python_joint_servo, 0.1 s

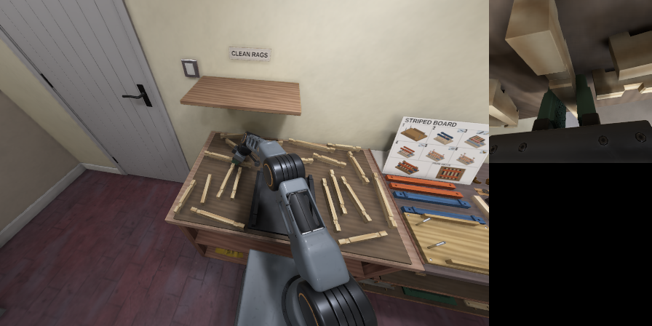R joints -26 65 54 29 49 -72, 618 352 837, 6 43 -90, -99 15 0, 16. Torso joints 480. Base. Camera 18 182 1506, 66 13 -74, 20 -98 0
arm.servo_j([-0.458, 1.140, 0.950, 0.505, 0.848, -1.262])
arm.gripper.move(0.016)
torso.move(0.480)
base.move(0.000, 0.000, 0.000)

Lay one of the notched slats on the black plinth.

arm.servo_j([-0.447, 1.058, 1.002, 0.496, 0.879, -1.255])
arm.gripper.move(0.000)
